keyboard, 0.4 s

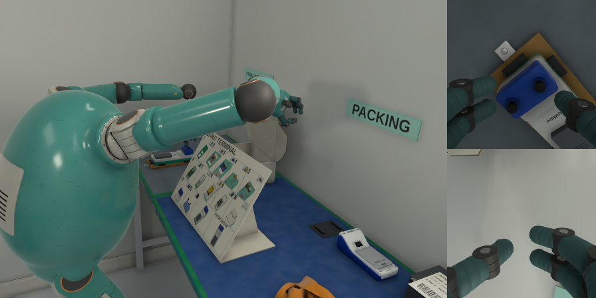R 263 310 1178, 66 49 57, 31 -87 39, 13, tips 0 -16 145, 12 15 146, -12 15 147. L -138 553 1570, 3 100 6, -35 7 -93, 50, tips 0 38 146, 12 -30 147, -12 -30 147. Base. Camera 659, 1 35 94, 100 -4 0

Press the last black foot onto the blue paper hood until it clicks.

L> a5 r53 s4 i9 l10 thumb 0 -10 1
